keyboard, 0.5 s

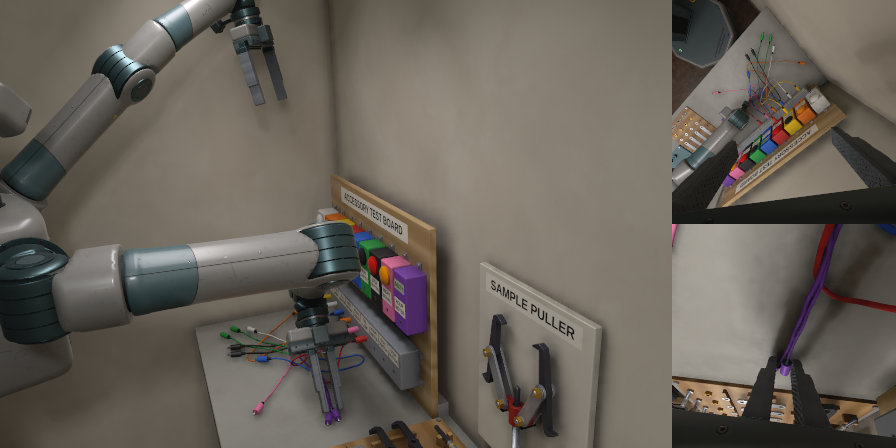R -50 691 1023, 17 80 -58, 96 0 29, 20. L -162 86 1395, 22 97 -7, 28 0 96, 128. Base. Camera 1572, -2 28 96, 100 6 0

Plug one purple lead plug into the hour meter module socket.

R> f1 s5 x20
